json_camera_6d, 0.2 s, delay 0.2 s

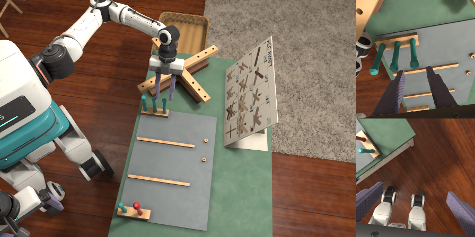R -391 286 795, -2 47 88, -78 55 -31, 128. L -57 -92 1190, -9 80 59, 99 16 -6, 44. Base. Camera 1172, 2 -47 -88
{"right": {"position": [-0.391, 0.286, 0.795], "rotation": [0.630, 0.691, -0.354, -0.776, 0.547, -0.313], "gripper": 0.128}, "left": {"position": [-0.057, -0.092, 1.190], "rotation": [0.137, -0.578, 0.805, 0.986, 0.155, -0.056], "gripper": 0.044}, "base": [0.000, 0.000, 0.000]}

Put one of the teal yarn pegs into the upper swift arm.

{"right": {"position": [-0.391, 0.286, 0.795], "rotation": [0.630, 0.691, -0.354, -0.776, 0.547, -0.313], "gripper": 0.128}, "left": {"position": [-0.057, -0.083, 1.207], "rotation": [0.129, -0.579, 0.805, 0.988, 0.148, -0.052], "gripper": 0.039}, "base": [0.000, 0.000, 0.000]}
